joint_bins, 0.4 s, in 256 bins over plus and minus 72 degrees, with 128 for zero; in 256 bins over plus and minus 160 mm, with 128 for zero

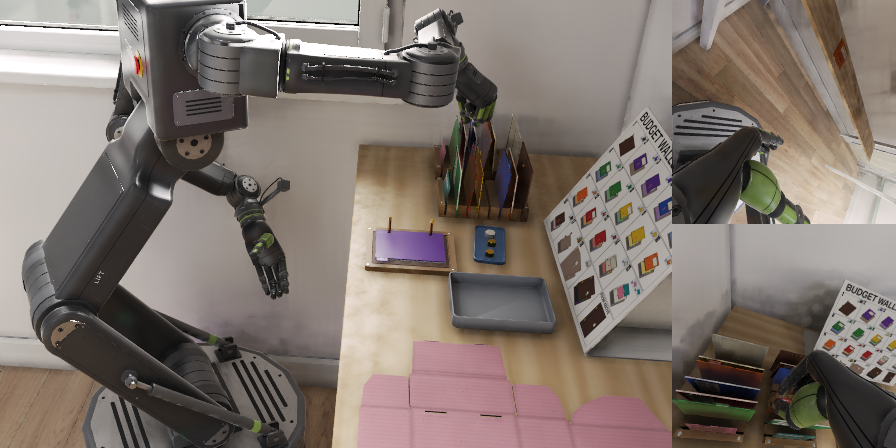R joints 87 27 -91 88 -126 85 -67, 594 -113 942, 9 25 -97, 71 -69 -11, 0, tips 16 37 124, 16 57 126, 7 44 75, -10 40 66, -22 39 60. L joints -19 8 -19 81 67 -59 32, 176 -23 607, -40 -91 -8, -52 16 84, 96, tips 15 12 123, 21 -106 124, 4 -106 125, -13 -107 122, -28 -104 102. Torso joints 411. Base. Camera -338 -1427 1616, 37 78 -51, 91 -41 3

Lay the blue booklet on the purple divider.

127 112 123 105 123 115 108 0 128 128 128 128 128 128 128 128 128 128 128 128 128 128 128 128 128 128 128 128 128 128 255 128 128 128 128 128 128 128 128 128 128 128 128 128 128 128 128 128 128 128
